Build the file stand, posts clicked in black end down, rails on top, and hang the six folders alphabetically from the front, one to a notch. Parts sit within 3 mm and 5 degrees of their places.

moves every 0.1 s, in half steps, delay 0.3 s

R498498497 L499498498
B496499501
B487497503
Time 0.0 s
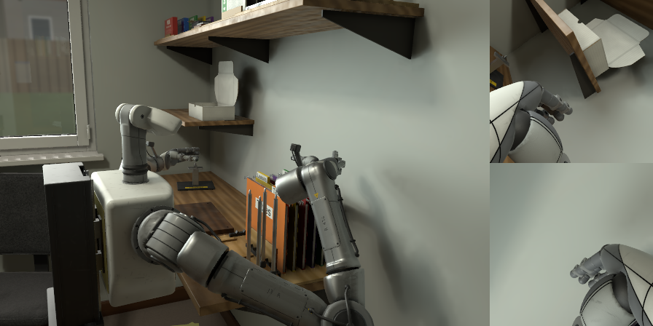C512 R551557541489491599599502511104t509490633i525612635m507613635r489613631e550622430 L451579653600495507508502400103t509510633i525388635m506387635r489387631e360657611

B474495507
B462493510
B451490513
B443489514
B439488515
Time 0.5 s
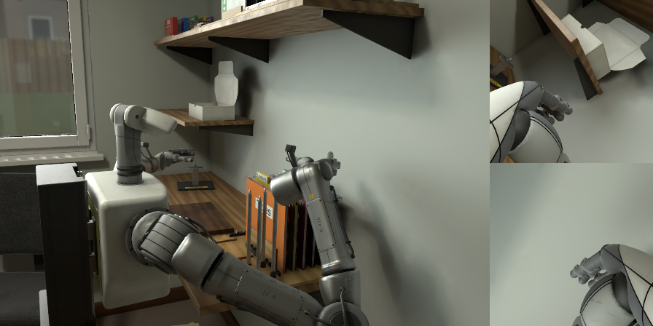C512 R543557538487492599599502513104t509490633i525612635m507613635r489613631e543622427 L441580648599495509509502400103t509510633i525388635m506387635r489387631e349657604

L501498497 B438487516
B440487516
B444489515
B451491513
B460492510
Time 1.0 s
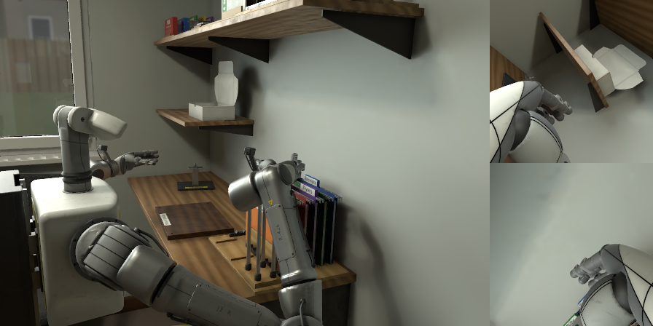C512 R515556524481492598598502519104t509490633i525612635m507613635r489613631e522622414 L406579628599495515515502401103t509510633i525388635m506387635r489387631e319657579

B472494507
B486497504
hold
hold
hold
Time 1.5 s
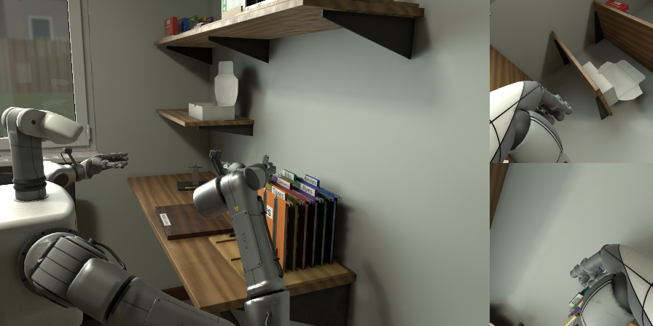C512 R498556515478491597598501522104t509490633i525612635m507613635r489613631e510622405 L386579615598495518518502402103t509510633i525388635m506387635r489387631e301657565

hold
hold
hold
hold
hold
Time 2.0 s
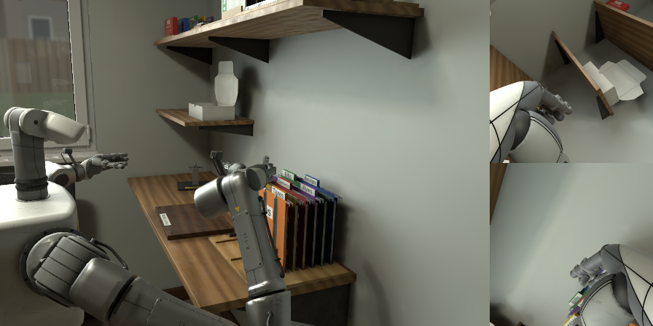C512 R499556516478492597598502522104t509490633i525612635m507613635r489613631e510622406 L387579616598495518518502402103t509510633i525388635m506387635r489387631e301657565

R498494497 L499494498
R498482497e500484500 L498480497e501484502
R498466497e500468500 L498464497e502466499
R498452497e500454500 L498452497e501454502
R498444497e503448505 L498444497e501448512
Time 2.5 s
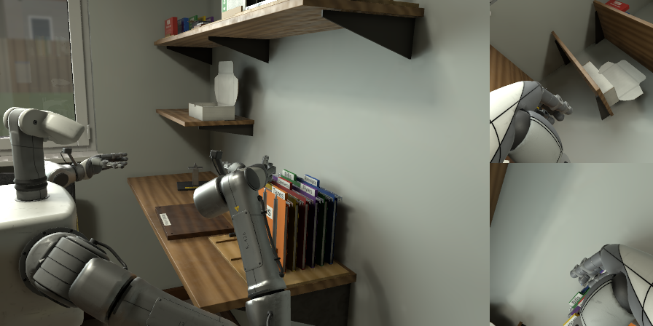C512 R499555516478492597598502522104t509490633i525612635m507613635r489613631e510620406 L387578616598495518518502402103t509510633i525388635m506387635r489387631e301655565

R501446497e503450505 L501446497e501448512
R501452497e501456502 L501454497e501454504
R499458496e500458500 L499458498e501458502
R498462497e499462498 L498460497e502462499
R498462497e498464501 L498460497e502462499
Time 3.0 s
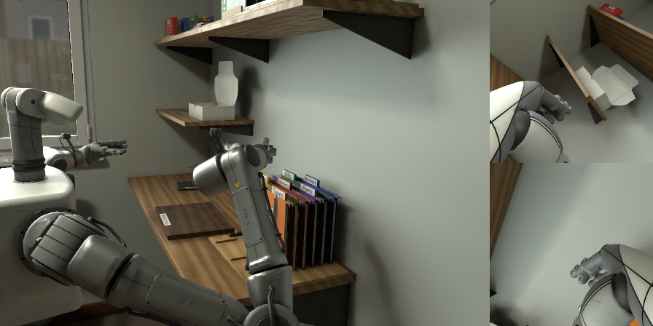C512 R499542516478492597598502522104t509490633i525612635m507613635r489613631e511607406 L387565616598495518518502402103t509510633i525388635m506387635r489387631e301642567

R499462498e497466499 L498462497e502464496
R499472498e495472496 L499472498e504472488
Le502486489
L499496496
R499498496
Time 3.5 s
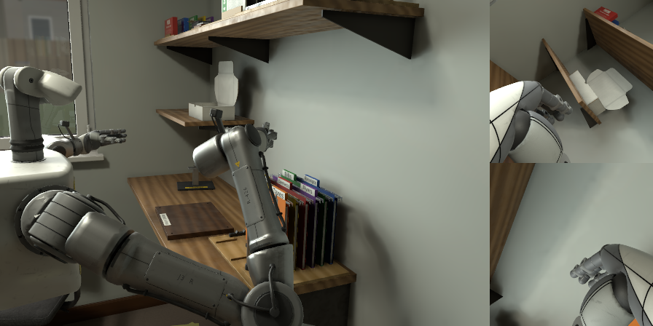C512 R499533516478492597598502522104t509490633i525612635m507613635r489613631e510598406 L387555616598495518518502402103t509510633i525388635m506387635r489387631e301633565

hold
hold
R514512485499504506500 L518502509498500508500
R532530473497508514500 L542510522498502518500
R552550460497514521500 L567518534498502528500
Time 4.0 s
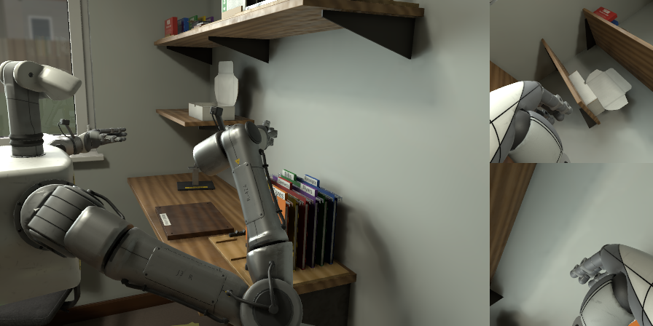C512 R499532516478492597598502522104t509490633i525612635m507613635r489613631e510597405 L387555616598495518518502402103t509510633i525388635m506387635r489387631e301633565

R563562450496518527500 L584524545496502534500
R564568442496520529500 L588532551495500535500
R560570439496520529500 L587536552495500535500e535434580
R555572436495520528500 L582542553496500534500e540434572
R551572433495520528500 L580546554496498534500e543440567
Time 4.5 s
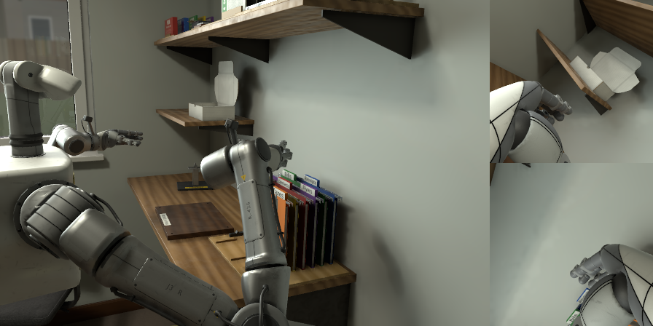C512 R513546505493492599597522509104t509490633i525612635m507613635r489613631e503605393 L405562627597520516516503401103t509510633i525388635m506387635r489387631e304619582

R546572430496522527500 L577552556495498532500e551448560
R543572427495522525500 L574556556496498529500e554456550
R539572425494522526500 L569562555496496527500e557468541
R534570421494522526500e450522452 L566566554496496527500e564480537
R528570420494522523500 L567568551495496525500e570488532
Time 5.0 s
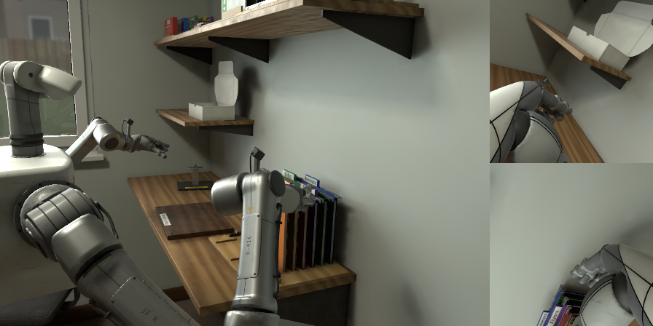C512 R528566488513496599589545490104t509490633i525612635m507613635r489613631e491614377 L427577642587547515515503401103t509510633i525388635m506387635r489387631e316605598

R524570418494522523500 L570570549497496524500e577496528
R520568416494522523500 L570570546497496521500e581502522
R514566413494522523500 L572570545497496521500e587506518
R509560417493522522500 L573570543499496520500e591508513
R506554423494520519500 L574570541499496520500e595510508
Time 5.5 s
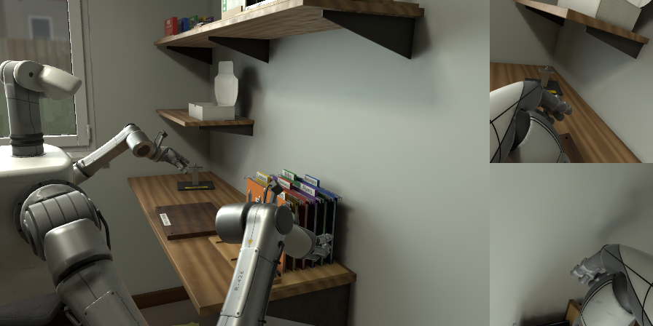C512 R537586466532507594572563471104t509490633i525612635m507613635r489613631e476619363 L445596656574566515517503402103t509510633i525388635m506387635r489387631e334602606

R502540443496514515500 L576570540498496518500e599510503
R500526461497510509500 L578572536498496518500e595494505
R500512478498506504500 L580574535500496517500e592470510
L577572535500496517500e590454511
L571566534501496516500e594450506
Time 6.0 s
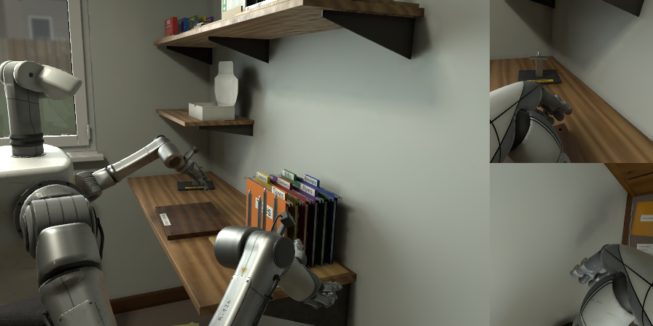C512 R539599448545517588556571458104t509490633i525612635m507613635r489613631e465620354 L464616668560578516520504402103t509510633i525388635m506387635r489387631e358603608

L564558529500496514500e595452501
L548544521500496510500e581462495
L532528515500498507500e560474493
R497496499500500500500 L516512506e537486494
hold
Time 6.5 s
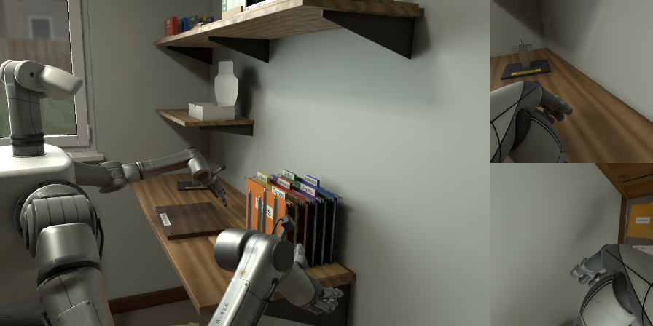C512 R539600447545517587555571457104t509490633i525612635m507613635r489613631e464620354 L481634676548586517522506403103t509510633i525388635m506387635r489387631e380592610

R497498499
hold
hold
hold
R497498499
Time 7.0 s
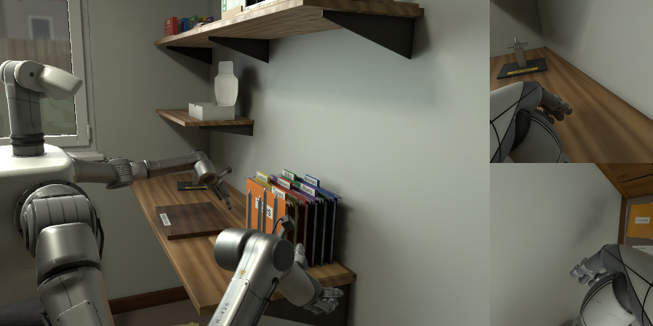C512 R539600447545517587555571457104t509490633i525612635m507613635r489613631e464619354 L484636677547587517522507403103t509510633i525388635m506387635r489387631e384590609

R496496498 L496496498
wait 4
L502498496
R497498499 L509498492e513492498
L518500483500504500500e516484499
L525502476500508500500e520476501
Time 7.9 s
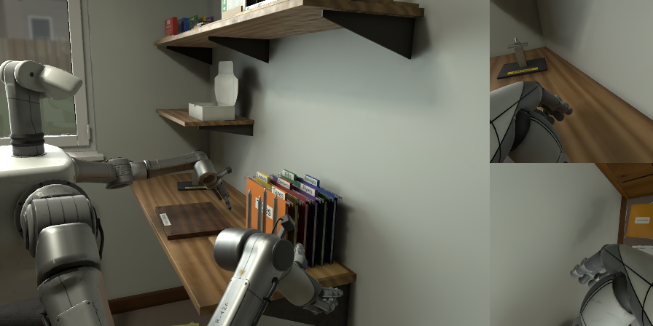C512 R539599447545518587555571457104t509490633i525612635m507613635r489613631e464619353 L483635677547587517522507403103t509510633i525388635m506387635r489387631e384590609

L530504470500508500500e523472499
L527506469500508500500e527462501
L524506471498508501500e529458500
L516508477498506501500e526454499
L507508486498504501500e523452499
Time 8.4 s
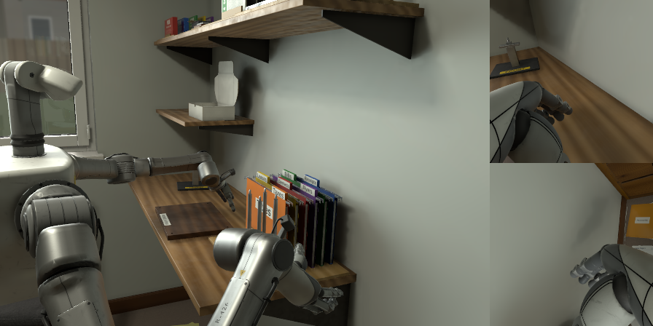C512 R539599447545517587555571457104t509490633i525612635m507613635r489613631e464619353 L490637671548587515517507402103t509510633i525388635m506387635r489387631e388583610

L496504498e523450499
L486500507498498501500e525450498
L477498516498494501500e517452496
L471494525498494501500e517456496
L469488529500492500500e512462497
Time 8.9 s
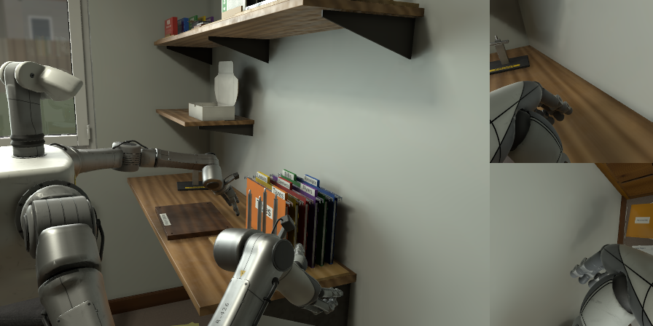C512 R539599447545517587555571457104t509490633i525612635m507613635r489613631e464619353 L493639668548587512514507401103t509510633i525388635m506387635r489387631e393569610

L469484529502492499500e509470499
L471486525502492499500e508476497
L477490520e509482496
L488490511501496502500e511490495
hold
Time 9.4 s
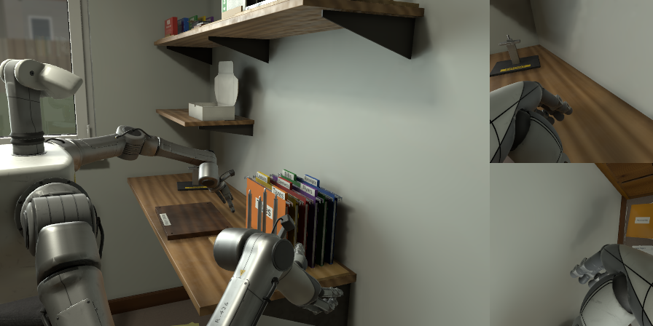C512 R539599447545517587555571457104t509490633i525612635m507613635r489613631e464619354 L487637674547587515520506402103t509510633i525388635m506387635r489387631e394560610

L497498499500500500500
hold
hold
L496512498
L495528496
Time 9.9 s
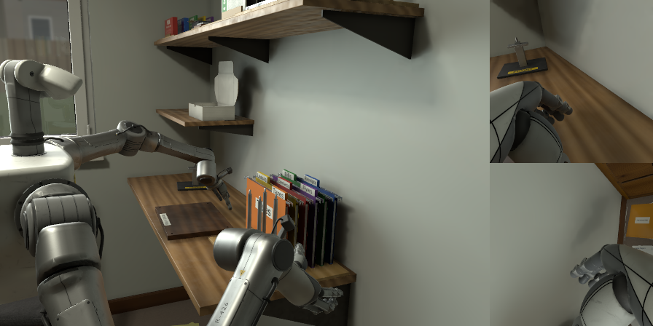C512 R539599447545517587555571457104t509490633i525612635m507613635r489613631e464619354 L484636677547587517523507403103t509510633i525388635m506387635r489387631e395557610

L496540498
L494540499
L489532495
L483522492
L477510491500498500500
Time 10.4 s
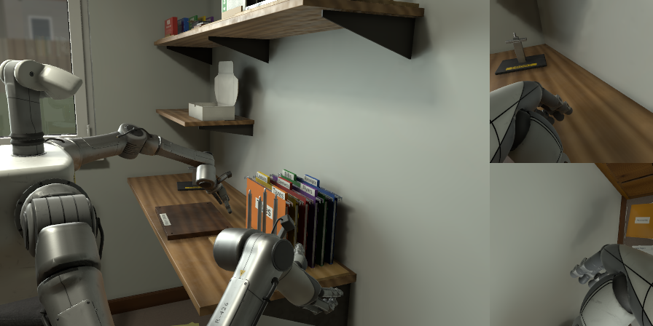C512 R539599447545518587555571457104t509490633i525612635m507613635r489613631e464619354 L483643677547587517522507403103t509510633i525388635m506387635r489387631e396562609

L470502491
L461498493500494500500
L452500497500490500500
L451500495498490501500r497501500
L455502494498492501500r494501501
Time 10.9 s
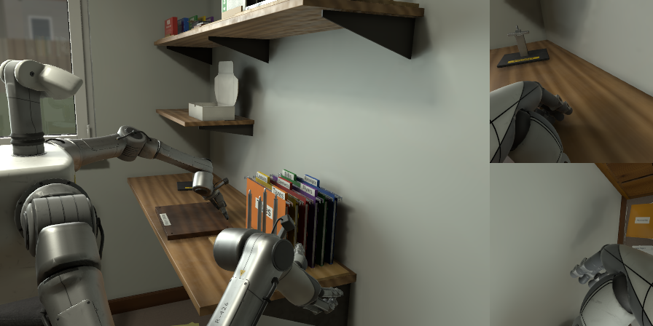C512 R539599447545517587555571457104t509490633i525612635m507613635r489613631e464619353 L479647676547586517523507403103t509510633i525388635m507387635r493386631e392560611

L469502497t500503499r493502501
L480502499
hold
Lt500504499
Lr493501501
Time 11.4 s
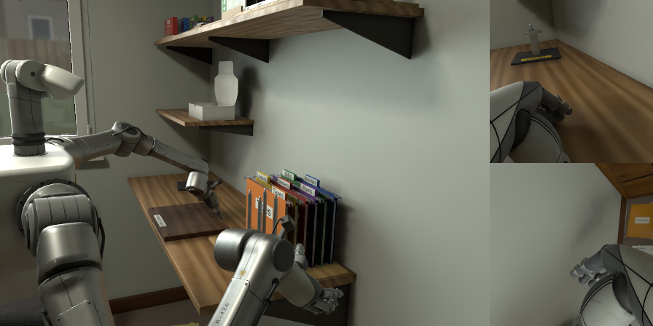C512 R539599447545517587555571457104t509490633i525612635m507613635r489613631e464619353 L473646675546586520527507404103t509508634i525388635m507387635r492386631e388558612

Lr493501500
Lr492501500
L489504498
L485504496r492500501
L482504495
hold
